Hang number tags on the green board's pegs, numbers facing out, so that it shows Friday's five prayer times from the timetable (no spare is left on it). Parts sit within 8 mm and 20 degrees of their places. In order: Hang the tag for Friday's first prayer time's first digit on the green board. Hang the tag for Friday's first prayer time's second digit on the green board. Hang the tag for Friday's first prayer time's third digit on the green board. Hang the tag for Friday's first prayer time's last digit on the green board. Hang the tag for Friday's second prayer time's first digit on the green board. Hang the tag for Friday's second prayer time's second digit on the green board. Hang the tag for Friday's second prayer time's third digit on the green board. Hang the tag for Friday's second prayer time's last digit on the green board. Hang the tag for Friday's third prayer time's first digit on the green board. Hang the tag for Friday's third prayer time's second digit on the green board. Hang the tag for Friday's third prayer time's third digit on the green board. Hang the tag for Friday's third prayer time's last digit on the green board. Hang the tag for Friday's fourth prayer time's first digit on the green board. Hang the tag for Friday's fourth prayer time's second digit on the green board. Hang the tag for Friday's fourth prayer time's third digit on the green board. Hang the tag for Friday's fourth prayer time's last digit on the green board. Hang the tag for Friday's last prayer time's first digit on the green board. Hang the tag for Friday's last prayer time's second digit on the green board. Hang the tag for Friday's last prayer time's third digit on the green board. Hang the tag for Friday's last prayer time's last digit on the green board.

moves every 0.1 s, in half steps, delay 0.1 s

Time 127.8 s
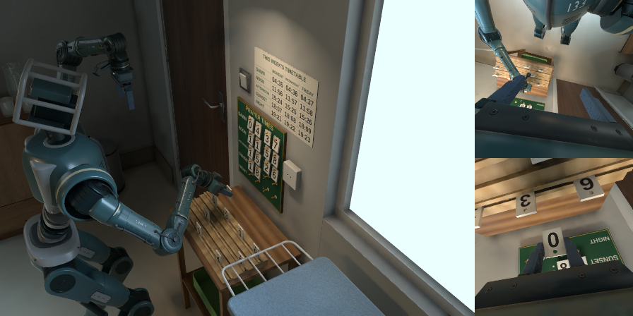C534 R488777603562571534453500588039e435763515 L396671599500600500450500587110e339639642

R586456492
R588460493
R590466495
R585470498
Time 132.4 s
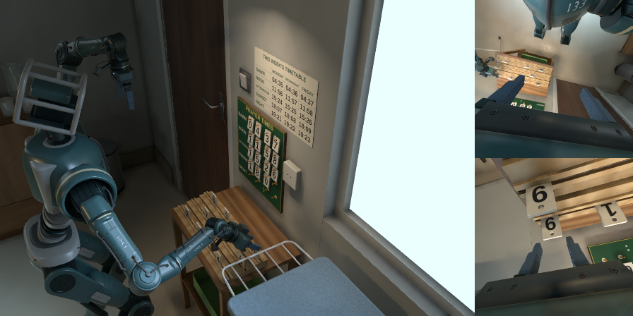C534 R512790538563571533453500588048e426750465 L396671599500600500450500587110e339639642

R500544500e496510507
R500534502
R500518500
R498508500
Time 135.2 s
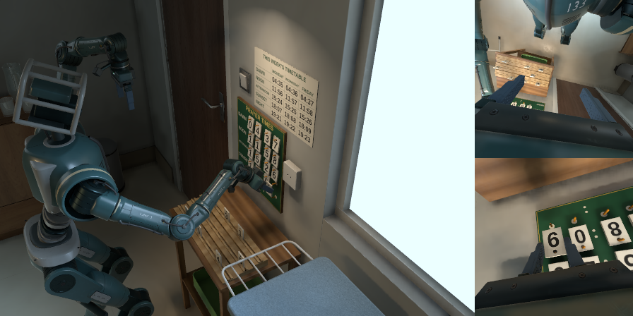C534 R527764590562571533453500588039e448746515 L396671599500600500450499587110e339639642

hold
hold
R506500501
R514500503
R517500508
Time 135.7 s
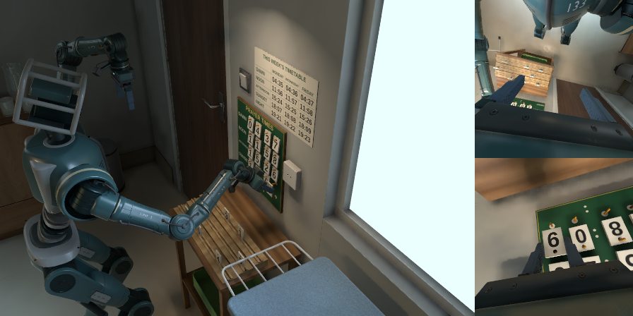C534 R528764590562571533453500588039e448746516 L396671599500600500450499587110e339639642

R518500511
R520500511
R520502511
R513502507
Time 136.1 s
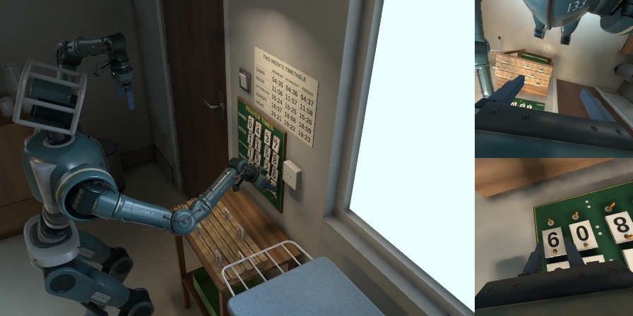C534 R532765592562571533453500588039e448744519 L396671599500600500450500587110e339639642

hold
hold
hold
R500500498500500500510
R500500498500500500509
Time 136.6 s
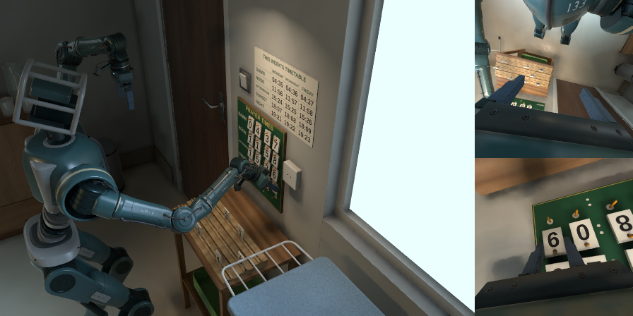C534 R533765593562571533453500588039e449743521 L396671599500600500450500587110e339639642

hold
hold
R489500495
R473500485
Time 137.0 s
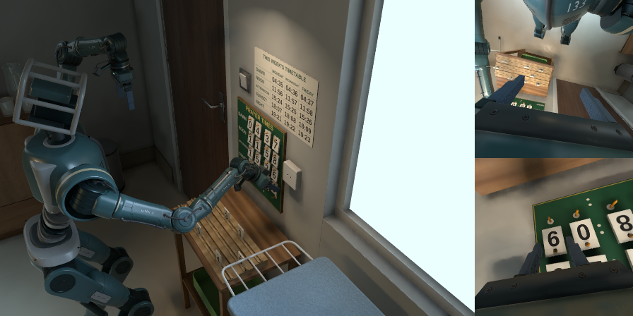C534 R533765592562571533453500588048e449743521 L396671599500600500450500587110e339639642

R453510472
R441526457e480538429
R432542448
R431550444
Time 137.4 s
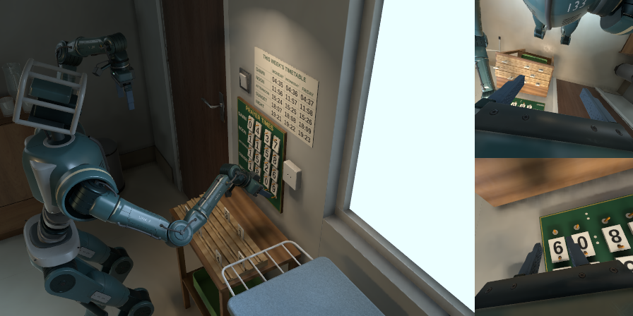C534 R522768585563570533453500588048e446749511 L396671599500600500450500587110e339639642

R433554444
R435556445
R437556447
R439556448
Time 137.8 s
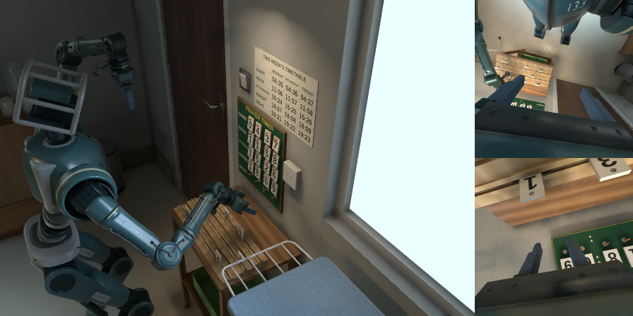C534 R508779573563570533453500588048e438757494 L396671599500600500450500587110e339639642

R447552454
R464540471
R481524485
R493512494
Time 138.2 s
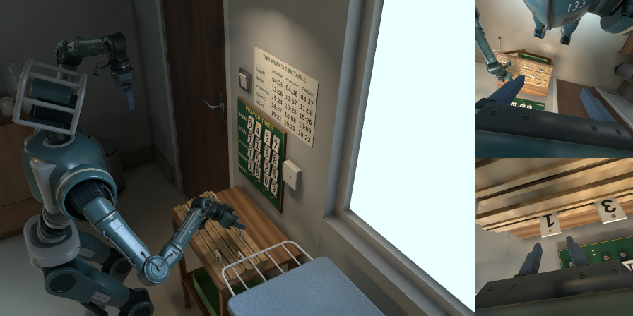C534 R498789565563570534453500588048e429761482 L396671599500600500450500587110e339639642

hold
hold
hold
R500520500
R502540500
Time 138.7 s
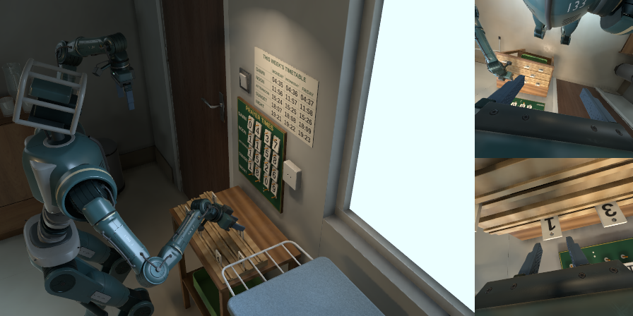C534 R497790565563570533453500588048e428761481 L396671599500600500450500587110e339639642

R500544500
R500534500
R500520500
hold
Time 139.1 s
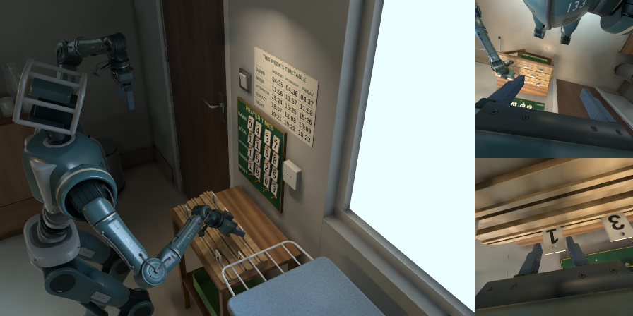C534 R498798565563571533453500588048e426763481 L396671599500600500450500587110e339639642

hold
hold
R500500500500500500482
hold
hold
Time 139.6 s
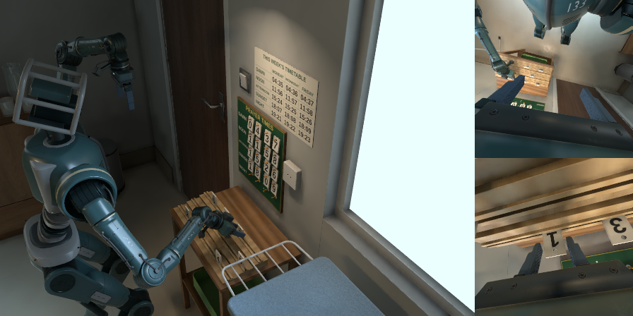C534 R498799565563571533453500588047e426763481 L396671599500600500450500587110e339639642

hold
hold
hold
R500490500e509492496
R498472500
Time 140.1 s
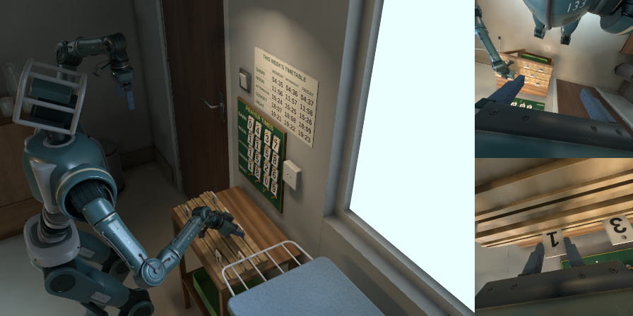C534 R498799565563570533453500588039e426763481 L396671599500600500450500587110e339639642

R502460519
R503460556
R503468587
R503476596
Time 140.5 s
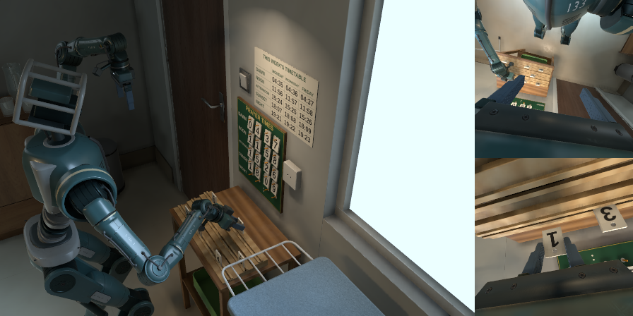C534 R498792570563570534453500588039e429762485 L396671598500600500450499587110e339639642

R505480596
R505482598
R504482600
R505482598
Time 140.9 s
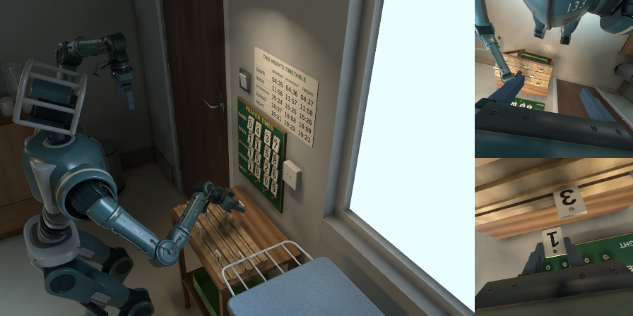C534 R499787594562571533453500588039e435763511 L396671599500600500450499587110e339639642

R509482599
R511484599
R511486597
R514486594
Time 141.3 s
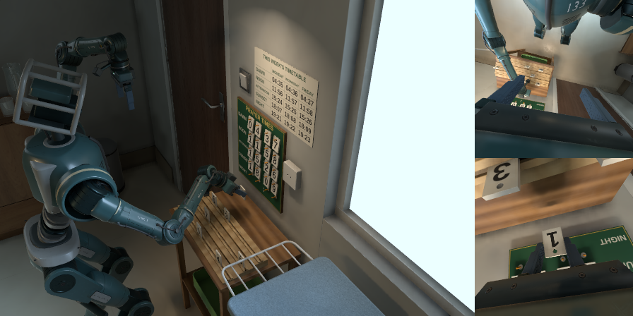C534 R501784612562571533453500588039e436759527 L396671599500600500450499587110e339639642

R516488578
R515492555
R513496530
R507498512
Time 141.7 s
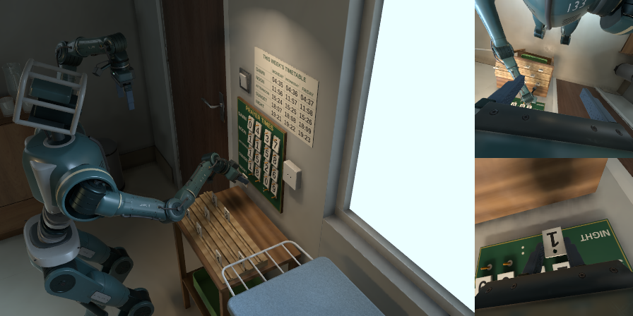C534 R504782629562571533453500588039e435751545 L396671599500600500450499587110e339639642

hold
hold
R506500501
R514500503
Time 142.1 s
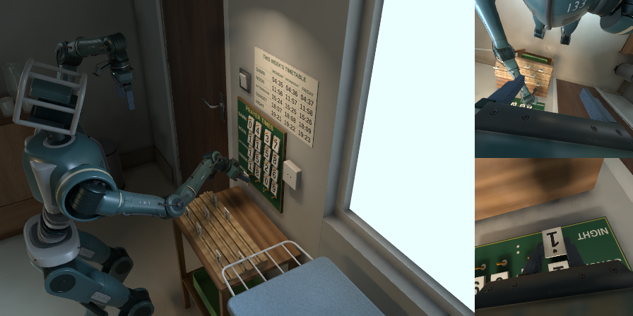C534 R505781631563571533453500588039e435749546 L396671599500600500450499587110e339639642

R517500508
R518502511
R520502511
R520502511
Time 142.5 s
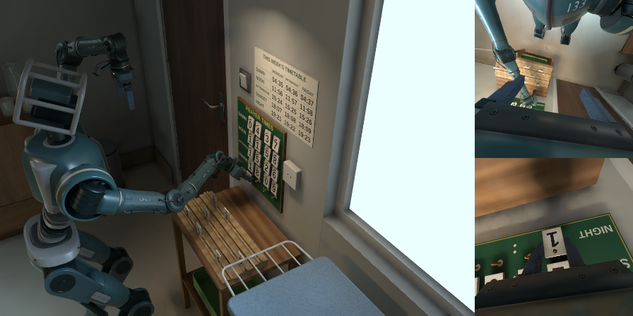C534 R509782633563571533453500588039e436746549 L396671599500600500450499587110e339639642

hold
R504500501
hold
hold
R502500500500500500510
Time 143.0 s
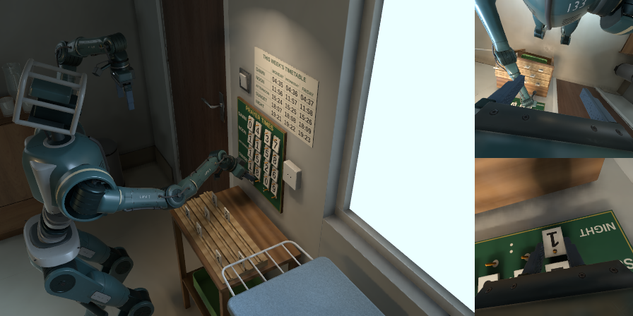C534 R510782634562571534453500588039e436743552 L396671599500600500450500587110e339639642

R502500500500500500509
hold
hold
R490502500
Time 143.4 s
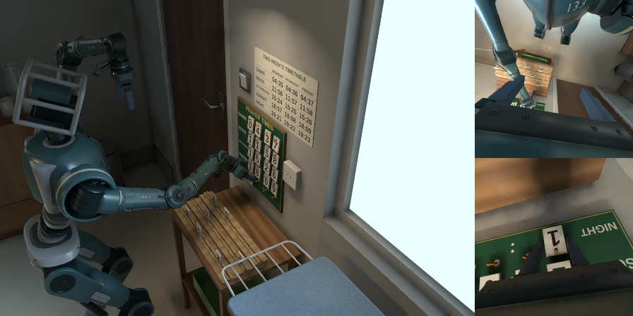C534 R511782633562571533453500588047e436743552 L396671598500600500450499587110e339639642

R472502489e503528472
R465504458e507548440
R470506421
R480510396
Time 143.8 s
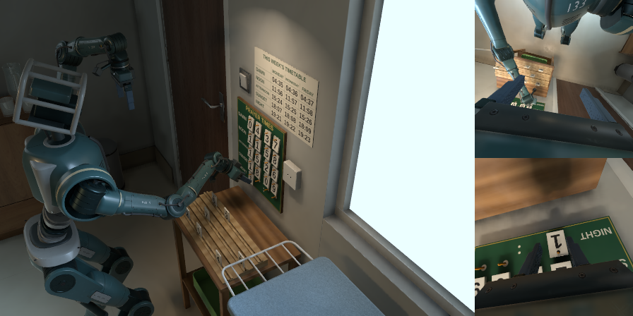C534 R505782628562570534453500588048e436749545 L396671599500600500450500587110e339639642

R487510388
R489510386
R491512387
R493512387e494516391
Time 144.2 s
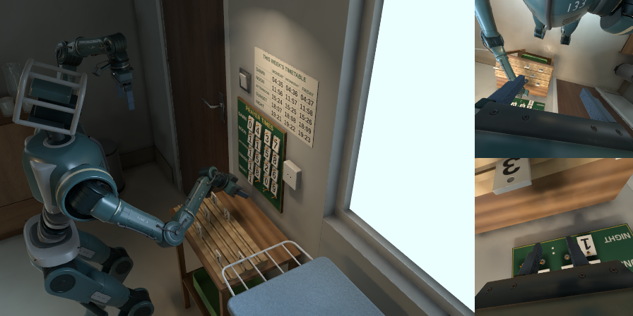C534 R502784604562570534453500588048e437760522 L396671599500600500450500587110e339639642

R493512387
R493512387
R493512385
R495510386
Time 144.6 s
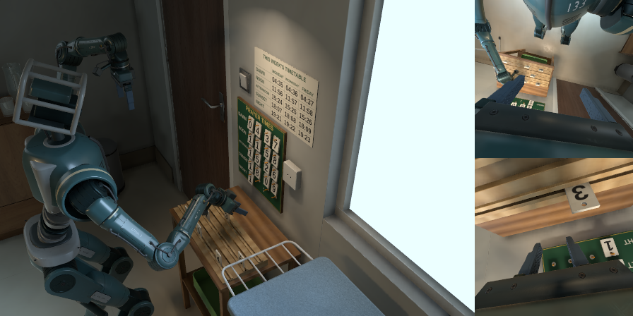C534 R500786580562570534453500588048e434763499 L396671599500600500450500587110e339639642

R495512387
R494512389
R494514389
R495514387e469442400
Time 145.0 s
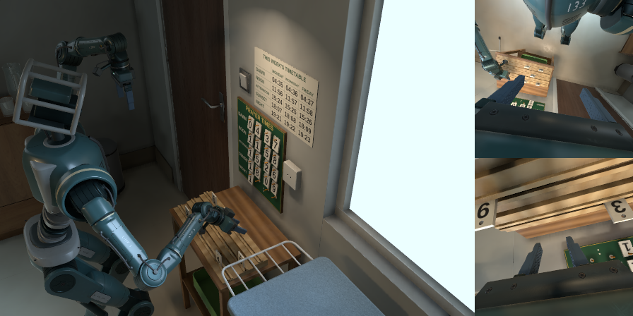C534 R499789556562570534453500588048e428758476 L396671599500600500450500587110e339639642

R494516389e470430406
R496514406
R496514431
R498510458
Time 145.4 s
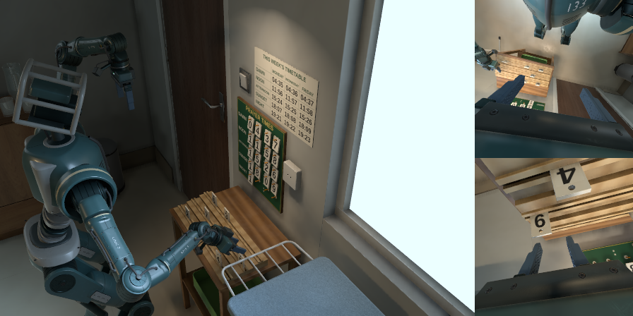C534 R498792534562570534453500588048e421745456 L396671599500600500450500587110e339639642

R500506482
hold
hold
hold
R500522500
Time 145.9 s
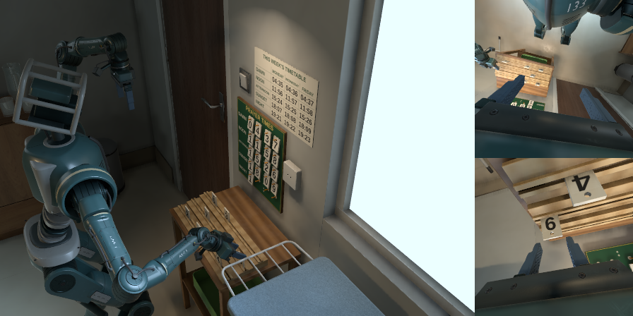C534 R498793530562570534453500588048e419741452 L396671599500600500450500587110e339639642

R500542500
R500544500
R500534500
R498520501
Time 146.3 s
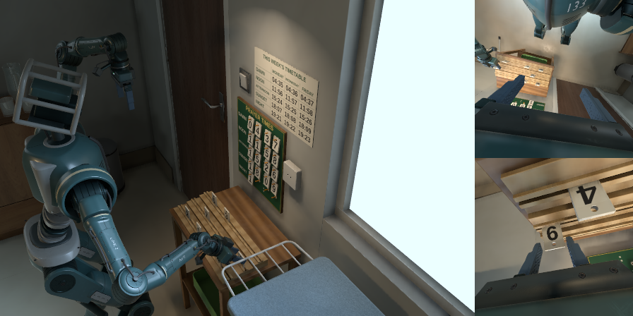C534 R498800530562571534453500588048e418746454 L397671599500600500450500587110e339639642

hold
R500500500
hold
R500500500500500500482
hold
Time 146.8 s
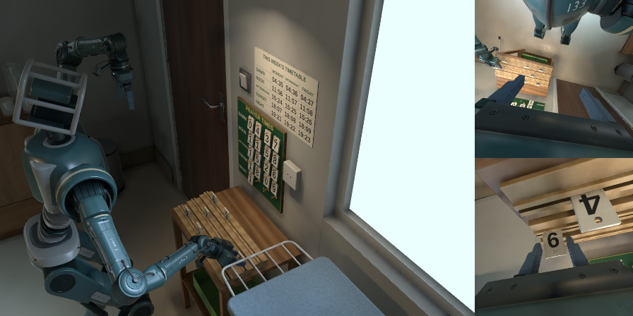C534 R498802530562571534453500588048e418747455 L396671599500600500450500587110e339639642

hold
hold
R500496500
R500480500
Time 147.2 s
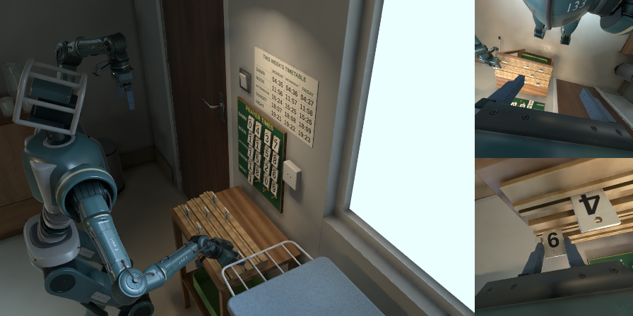C534 R498802530562571534453500588039e418747455 L396671599500600500450499587110e339639642

R501464506
R506460543
R509466582
R511472606
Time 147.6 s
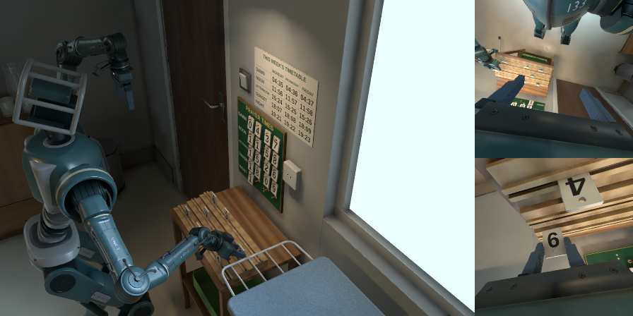C534 R498795536562571534453500588039e420746456 L396671599500600500450499587110e339639642

R512476610
R512478610
R514480611
R514480611
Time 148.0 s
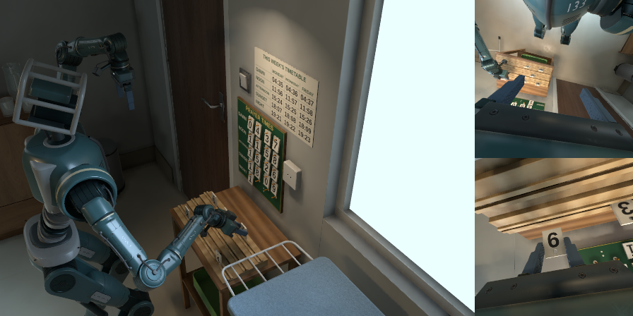C534 R501790560562571533453500588039e427758475 L396671599500600500450499587110e339639642

R514480611
R514482609
R514484611
R514484611e526486605
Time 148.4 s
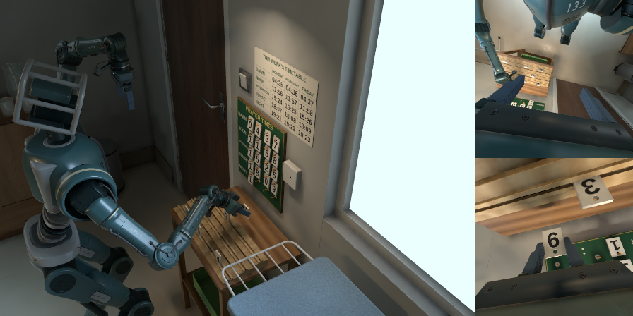C534 R504786584562571533453500588039e434762498 L396671599500600500450499587110e339639642

R516484609
R521484608
R522486602
R521488581
